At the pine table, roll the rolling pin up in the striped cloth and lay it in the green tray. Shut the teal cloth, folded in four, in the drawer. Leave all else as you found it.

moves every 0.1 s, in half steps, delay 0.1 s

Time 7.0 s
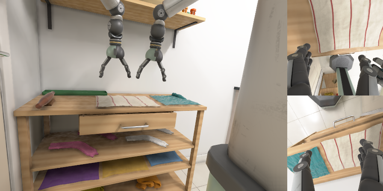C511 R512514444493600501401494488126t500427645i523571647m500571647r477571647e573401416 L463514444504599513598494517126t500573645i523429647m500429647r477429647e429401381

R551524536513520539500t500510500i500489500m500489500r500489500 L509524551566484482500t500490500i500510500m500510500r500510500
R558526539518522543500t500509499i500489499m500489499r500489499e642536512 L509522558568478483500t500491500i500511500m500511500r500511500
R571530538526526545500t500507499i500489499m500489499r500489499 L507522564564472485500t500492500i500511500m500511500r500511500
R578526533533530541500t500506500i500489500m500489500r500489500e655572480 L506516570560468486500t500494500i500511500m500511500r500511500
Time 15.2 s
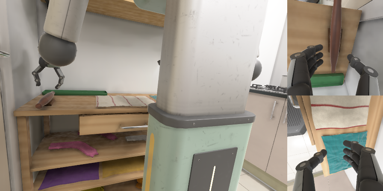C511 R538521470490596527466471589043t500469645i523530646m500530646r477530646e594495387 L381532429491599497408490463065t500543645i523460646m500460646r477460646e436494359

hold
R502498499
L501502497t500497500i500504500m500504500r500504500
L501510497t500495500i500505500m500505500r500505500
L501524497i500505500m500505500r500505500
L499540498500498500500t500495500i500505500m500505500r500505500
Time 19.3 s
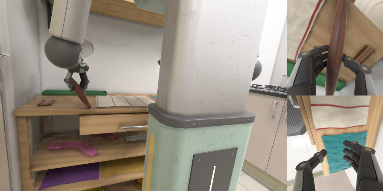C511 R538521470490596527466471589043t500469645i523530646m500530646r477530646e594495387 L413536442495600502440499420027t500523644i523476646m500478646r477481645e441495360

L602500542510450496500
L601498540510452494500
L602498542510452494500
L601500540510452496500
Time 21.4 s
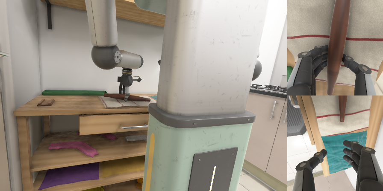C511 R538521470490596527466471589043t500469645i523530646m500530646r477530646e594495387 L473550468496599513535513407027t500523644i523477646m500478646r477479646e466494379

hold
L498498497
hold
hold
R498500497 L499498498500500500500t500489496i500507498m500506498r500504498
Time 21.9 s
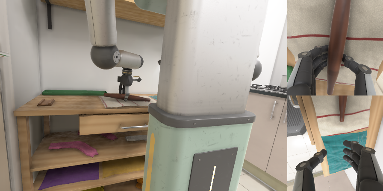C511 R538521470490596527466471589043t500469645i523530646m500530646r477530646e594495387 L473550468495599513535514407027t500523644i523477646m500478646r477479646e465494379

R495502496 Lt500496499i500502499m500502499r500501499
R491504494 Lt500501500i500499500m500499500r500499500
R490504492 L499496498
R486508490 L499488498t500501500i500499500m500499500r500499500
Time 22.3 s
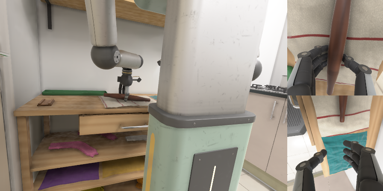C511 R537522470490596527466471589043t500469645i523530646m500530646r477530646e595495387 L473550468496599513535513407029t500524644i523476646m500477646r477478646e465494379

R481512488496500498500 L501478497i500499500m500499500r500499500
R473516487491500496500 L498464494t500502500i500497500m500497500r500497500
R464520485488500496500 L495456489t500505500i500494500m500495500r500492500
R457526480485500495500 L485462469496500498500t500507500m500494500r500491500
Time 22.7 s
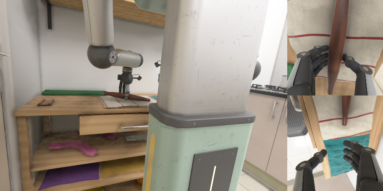C511 R534525468491597524466474590043t500469645i523530646m500530646r477530646e595495390 L473546468495599513535514407033t500526644i523474646m500475646r477476646e460493380

R449532475484500494500 L475474445493502497500t500505500i500497500m500496500r500494500
R441536471484500494500 L467490422491502496500r500498500
R440538469485500495500 L462500410488500496500
R440538469483500496500 L461504409488500496500t500500501i500500501r500501500
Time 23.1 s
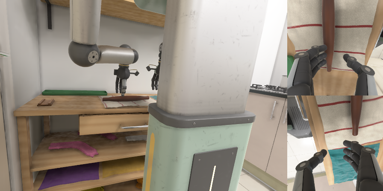C511 R523532463496599513465486593043t500469645i523530646m500530646r477530646e588497396 L468540458497600509535510407043t500531644i523470646m500470646r477469647e446493375

R445536473485500495500 L465504415491500496500e466504432
R458528479489500498500 L474504436492502498500
R474518486494500499500 L482502457493502497500
R490506495497500499500 L493500481497500499500
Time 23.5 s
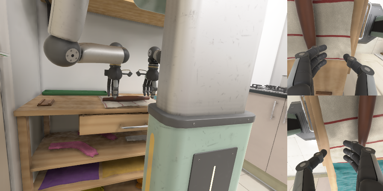C511 R511540457499600502465498594043t500469645i523530646m500530646r477530646e579498399 L460541440499600502534502406044t500532645i523470647m500470646r477470647e437494362

R499500498
hold
L502498499
hold
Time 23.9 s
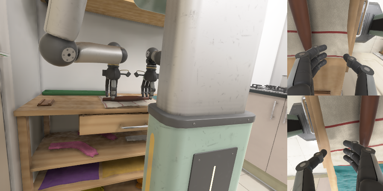C511 R510541457500600501465499594043t500469645i523530646m500530646r477530646e577498399 L459541438500600501534501406044t500531645i523470647m500470646r477470647e436494360

hold
hold
L502500499
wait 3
R512498504 L506492506t500503500i500497500m500497501r500497500
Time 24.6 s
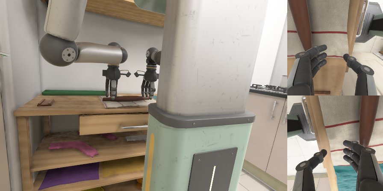C511 R510541456500600501465499594043t500469645i523530646m500530646r477530646e577498399 L459541438500600501534501406044t500531645i523470647m500470646r477470647e436494360

R526498512 L511484517t500507500i500493500m500493501r500494500
R543496523 L520478535t500509500i500491500m500491500r500491500
R558496532501498502500 L529474550m500493500r500493500
R564496533503496501500 L533476564504498502500
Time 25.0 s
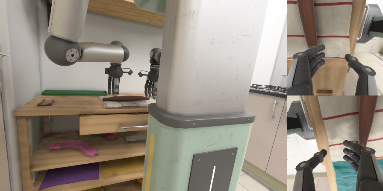C511 R517540460499600501465499594043t500469645i523530646m500530646r477530646e579498398 L462538443500600501534501406056t500537645i523463647m500464647r477464647e437493365

R563494531503494501500 L538484571508496502500
R559494529504492502500 L540492571509496504500
R551496525504490502500 L538496568509496504500
R537496517504492500500 L528496551508496502500
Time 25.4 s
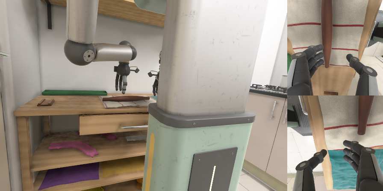C511 R530540467497600503460496592043t500469645i523530646m500530646r477530646e580498393 L471535459497600505536506407061t500540645i523461647m500461647r477461647e444492377

R524496511 L516498533506496501500
R510498505502498499500 L507498515
R503498501 L504498502503500501500
hold
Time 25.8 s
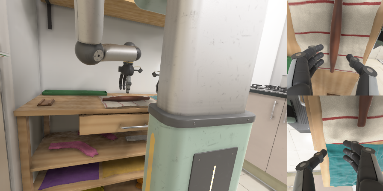C511 R534539470498600505457495590043t500469645i523530646m500530646r477530646e581498392 L474535466496600508538509408061t500540645i523461647m500461647r477461647e450491383

hold
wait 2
R499498498
R498498497
hold
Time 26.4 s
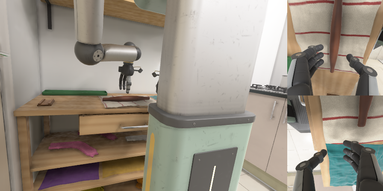C511 R534539470498600505457495590043t500469645i523530646m500530646r477530646e581498392 L474535466496600509538510408061t500540645i523461647m500461647r477461647e450491383

hold
hold
L499506498t500496500i500504500m500504500r500503500
L498516501t500495500i500505500m500505500r500505500
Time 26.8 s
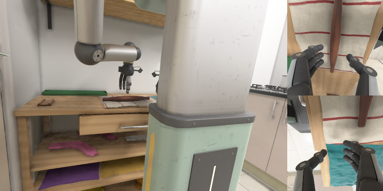C511 R534539470498600505457495590043t500469645i523530646m500530646r477530646e581498392 L474535466496600509538510408061t500540645i523461647m500461647r477461647e450491383

L499530503
L502542506502502499500i500501500m500501500r500501500
L500548504t500490498i500505499m500505499r500505499
L500546504t500498500i500501500m500501500r500501500
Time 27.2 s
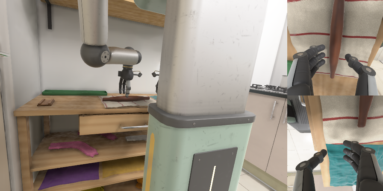C511 R534539470498600505457495590043t500469645i523530646m500530646r477530646e581498392 L474543467497600509538510408053t500536645i523465647m500465647r477465647e456493381

L499534503t500493498i500505499m500504499r500504499
L500522500t500503500i500499500m500499500r500500501
L498510501i500499500
Lt500504501i500499501
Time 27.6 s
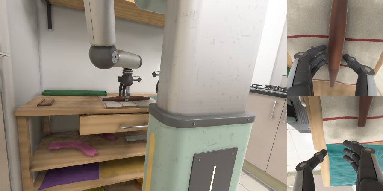C511 R534539470498600505457495590043t500469645i523530646m500530646r477530646e581498392 L474550467497600509538510408046t500531644i523468646m500468646r477468646e464494379

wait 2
Lt500498500i500502499m500501500r500502499
Lt500495500i500505499m500505500r500506499
Lt500491500i500509499m500508500r500509499
Lt500489500i500510500m500511500r500510500
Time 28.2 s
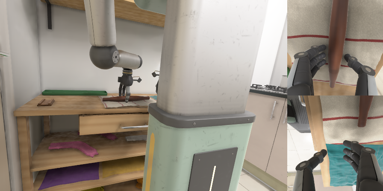C511 R534539470498600505457495590043t500469645i523530646m500530646r477530646e581498392 L474550468497600509537510408048t500533645i523469646m500468646r477469646e464494379

Lt500497499i500501500m500501500r500501500
Lt500490497i500505499m500505499r500505499
L501498497t500483494i500508498m500507498r500508498
Lt500479492i500512497m500511497r500511497
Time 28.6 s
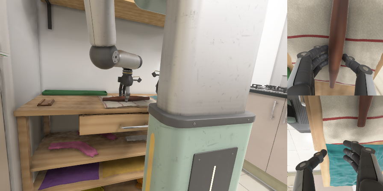C511 R534539470498600505457495590043t500469645i523530646m500530646r477530646e581498392 L474550468497600509538510408035t500526644i523474646m500474646r477475646e464494379

L501498497500502500500t500481493
Lt500480493i500513497m500512497r500511497
L499498498500500500500
hold
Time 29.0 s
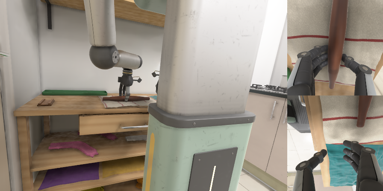C511 R534539470498600505457495590043t500469645i523530646m500530646r477530646e581498392 L474550468497600509537510408030t500524644i523476646m500476646r477476646e464494379

L501496497m500511497r500511497
L501490497
L502484499
L508476502500498500500
L517474504501496502500
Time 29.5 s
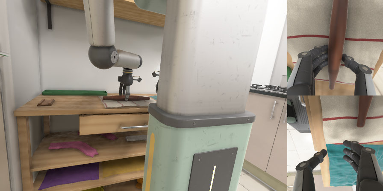C511 R534539470498600505457495590043t500469645i523530646m500530646r477530646e581498392 L474549467496600509537510408030t500524644i523476647m500476646r477477646e463494380

L523480507503494501500
L527494509503494501500
L524506508503494501500
L515516505
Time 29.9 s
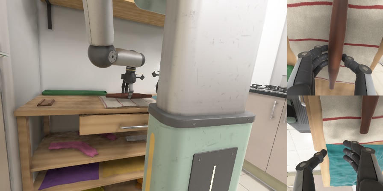C511 R534539470498600505457495590043t500469645i523530646m500530646r477530646e581498392 L478546469495599510540511409030t500524644i523476647m500476646r477477646e462492383

L507516500
L501510497
L500504496
hold
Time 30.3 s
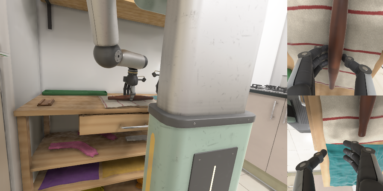C511 R534539470498600505457495590043t500469645i523530646m500530646r477530646e581498392 L481549470495599511542512410030t500524644i523476647m500476646r477477646e466492382

L499498498
hold
Lt500485495i500509497m500508498r500508498
Lt500495498i500503499m500503499r500503499
Lt500501500i500499500m500499500r500499500
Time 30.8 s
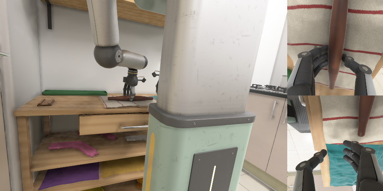C511 R534539470498600505457495590043t500469645i523530646m500530646r477530646e581498392 L480550470495599511542512410031t500524644i523476647m500476646r477477646e467492382

hold
Li500499500m500499500r500499500
Lt500500499i500499500m500499500r500499500
Lt500502500i500497500m500497500r500497500
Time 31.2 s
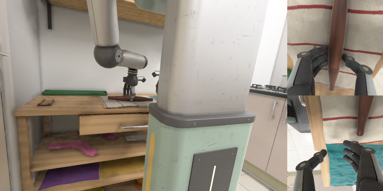C511 R534539470498600505457495590043t500469645i523530646m500530646r477530646e581498392 L480550470495599511542512410034t500526644i523474647m500474646r477475646e467492382

Lt500504500i500496500m500496500r500496500
Li500497500m500497500r500497500
Li500498500r500498500
Lr500499500
Lt500502501
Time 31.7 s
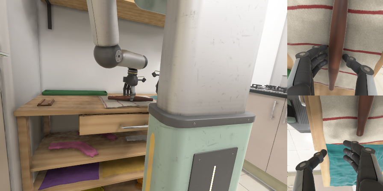C511 R534539470498600505457495590043t500469645i523530646m500530646r477530646e581498392 L480550470495599511542512410041t500530644i523470647m500471646r477471646e467492382

Lr500499501
R499498498 L501490497
R496498498 L501482497
R492500495 L498468497
R490500495 L496456490
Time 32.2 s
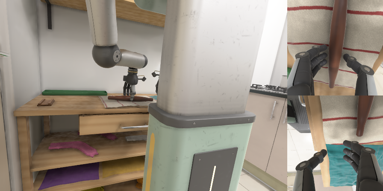C511 R534539470498600505457495590043t500469645i523530646m500530646r477530646e581498392 L481547470495599511542512410043t500531645i523470647m500471646r477470647e465492383

R483500492 L489460471497500499500
R473500487497500499500 L480472449493500497500
R460502482 L471488428492500495500
R455504481497500499500 L466500413492498495500e438506451
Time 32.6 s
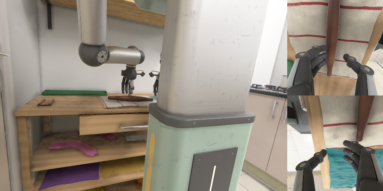C511 R529540468498600503457496590043t500469645i523530646m500530646r477530646e580498393 L477540463496600509542509410043t500531645i523470647m500471646r477470647e454492382

R453502482497500499500 L464504409491498496500e440504446
R458502482496500498500 L466504417491500496500e453504445
R468502487 L475504435492500495500e468502457
R480502491 L485502457493500497500e480500472
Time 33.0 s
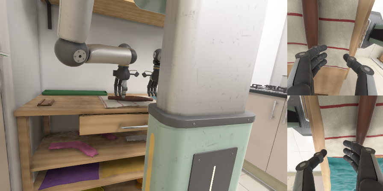C511 R519541464500600501457499590043t500469645i523530646m500530646r477530646e578498397 L470541444499600503543503410043t500531645i523470647m500471646r477470647e441493370

R490500495 L494500480
hold
R502498499
hold
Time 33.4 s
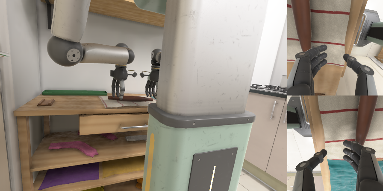C511 R517541464500600501457499590043t500469645i523530646m500530646r477530646e577498398 L469541440500600501543501410043t500531645i523470647m500471646r477470647e438493366

hold
hold
R502504499 L500504500
R501512497500502500500 L502512499
R501524497 L501524497
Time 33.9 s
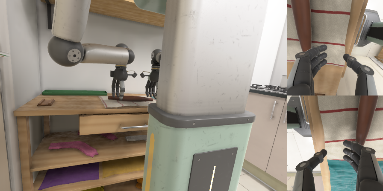C511 R518542464499600501457499590043t500469645i523530646m500530646r477530646e577498398 L469542441500600500543501410043t500531645i523470647m500471646r477470647e438494366

R502534496 L501532497
R502536496 L502536499
R501534494 L502534499503502501500
R501526497 L502528499
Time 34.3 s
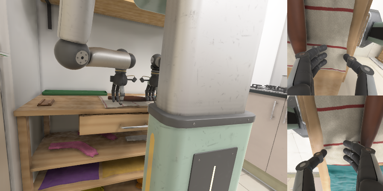C511 R518549463499600501458499591043t500469645i523530646m500530646r477530646e576498396 L469549441500600500542500409043t500531645i523470647m500471646r477470647e444495364

R501518497 L501518497
hold
Lr500499500
R502504499 L499506498
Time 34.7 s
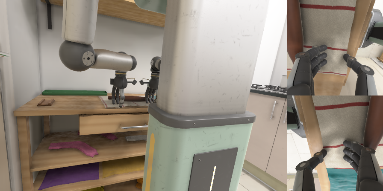C511 R518552463499600501458499591043t500469645i523530646m500530646r477530646e576498395 L469552441500600501542501409043t500531645i523470647m500471646r477471647e449496362

hold
Rt500501500i500499500m500499500r500499500 Lt500498500i500502500m500501500r500502500
Rt500504500i500495500m500496500r500496500 L501504497498500501500t500495500i500505500m500504500r500505500
hold
R502506499m500496500 Lt500495500i500505500m500504500r500505500
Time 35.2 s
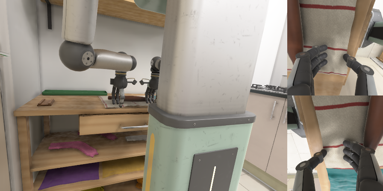C511 R518552463499600501458499591042t500469645i523528646m500528646r477528646e576498395 L469552441500600500542500409040t500530645i523472647m500472646r477473647e449496362

Rt500504500i500495500m500496500r500496500 L500504496t500495500i500505500m500504500r500505500
R501504497t500504500m500496500 Lt500495500i500505500m500504500r500505500
R502504499t500504500i500495500m500496500r500496500 Lt500495500i500505500m500504500r500505500
R502504499t500505500i500495500m500496500r500496500 Lt500495500i500505500m500504500r500505500
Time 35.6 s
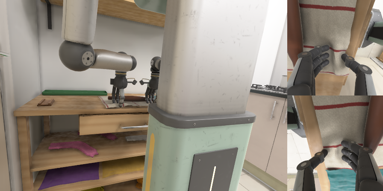C511 R518552463499600501458499591035t500471645i523524646m500524646r477525646e576498395 L469552441500600500542500409031t500525645i523477647m500477646r477478646e449496362

Rm500496500 Li500505500m500504500r500505500
Ri500495500m500496500r500496500 Lt500496500i500505500m500504500r500505500
Rt500505500i500495500m500496500 Lt500496500i500505500m500504500r500505500
Ri500495500m500496500r500496500 Lt500496500i500505500m500504500r500505500
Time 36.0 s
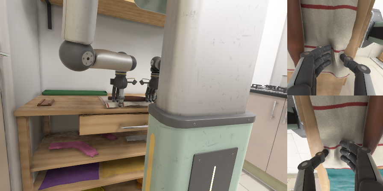C511 R518552463499600501458499591029t500473645i523520646m500520646r477521646e576498395 L469552441500600500542500409022t500521645i523482646m500481646r477483646e449496362

Rt500505500i500495500m500496500 Lt500496500i500505500m500504500r500505500
Rt500505500i500495500m500496501r500496501 L499504498t500496500i500505500m500504500r500505500
Rt500505500i500495500m500496501 Lt500496500i500505500m500504500r500505500
Rt500505500i500495500m500496500r500496500 Li500505500m500504500r500505500
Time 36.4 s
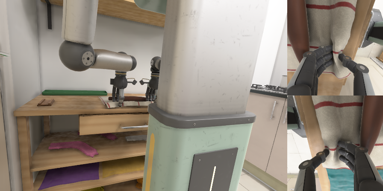C511 R518552463499600501458499591022t500476645i523515647m500516647r477517646e575498395 L469552441500600500542500409014t500517644i523487646m500486646r477488646e449496362

Rt500505500i500495500m500495500r500495500 Lt500496500i500504500m500504500r500504500
Rt500505500i500495500m500495500r500495500 Li500504500m500504500r500504500
Rt500505500i500495500m500495500r500496500 Lt500497500i500504500m500504500r500504500
Rt500506500i500495500m500495500r500495500 Lt500497500i500504500m500504500r500504500
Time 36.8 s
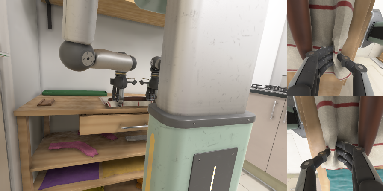C511 R518552463500600501458499591014t500479645i523510647m500511647r477512647e576498395 L469552441500600500542500409006t500514644i523492646m500490646r477493646e449496362

Rt500506500i500494500m500495500r500495500 Li500504500m500504500r500504500
Rt500506500i500494500m500495500r500495500 L499506498t500497500i500504500m500504500r500504500
Rt500507499i500494500m500495500r500495500 Lt500497501i500504501m500504501r500504501
R501504502t500507499m500494500r500495500 Lt500499501i500504500m500504500r500503500
